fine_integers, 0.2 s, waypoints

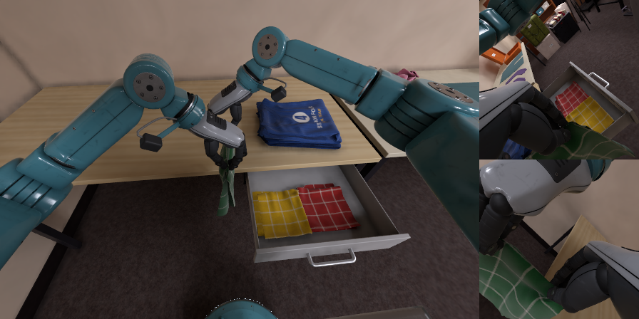R 542 -10 1007, 0 0 -100, 0 100 0, 0, tips 16 41 123, 19 56 125, 5 55 124. L 427 -6 1006, 0 0 -100, 0 100 0, 0, tips 14 -40 122, 19 -55 125, 4 -55 124. Base. Head -6 49. Camera 158 -7 1330, 66 -7 -75, -10 -99 0
54166,-973,100678,10,31397,-29,0,1560,4145,12267,1908,5556,12459,477,5488,12394,42703,-571,100613,-56,-31396,27,0,1447,-4025,12241,1919,-5506,12452,397,-5474,12374,0,0,0,-1001,8494

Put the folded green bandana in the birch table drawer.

54177,-1007,100700,15,31395,-13,0,1800,6278,11291,1957,3944,11759,496,4807,12092,42643,-603,100638,-59,-31401,12,0,1809,-6140,11298,1956,-3942,11755,442,-4873,12084,4,-5982,0,-1005,8494
